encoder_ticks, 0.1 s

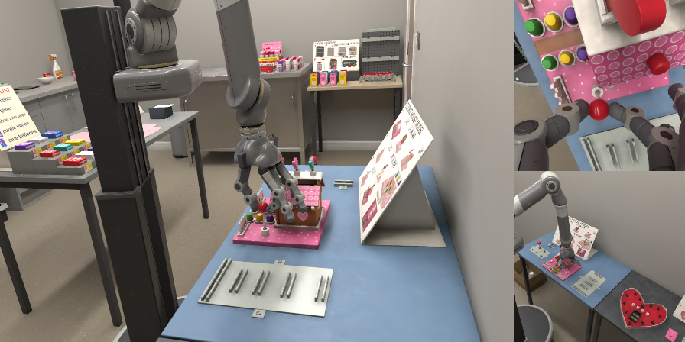R joints 46 48 1 125 3 5 -20, 351 -295 101, 4 -2 -100, 85 -53 5, 22, tips 0 -25 175, 30 95 176, 0 21 177, -30 95 176. Torso joints 987. Base. Camera 410 -1261 546, -6 94 -34, 100 4 -9
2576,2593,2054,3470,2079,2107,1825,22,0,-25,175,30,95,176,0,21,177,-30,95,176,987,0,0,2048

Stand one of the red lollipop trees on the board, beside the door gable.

2577,2603,2055,3466,2080,2100,1827,8,0,-16,172,30,95,176,0,7,173,-30,95,176,987,0,0,2048
